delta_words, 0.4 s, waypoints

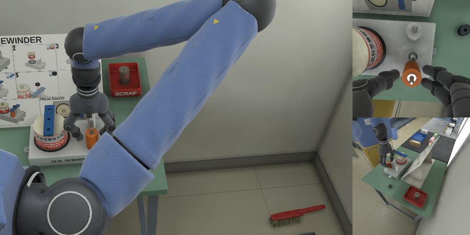R -185 1103 986, 0 100 -1, 99 0 15, 47, tips 0 -36 176, 15 33 178, -15 33 178. Camera 1203, 5 71 70, 100 -7 0

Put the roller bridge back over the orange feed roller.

R up 4 open 3t500499500i500503500m500503500
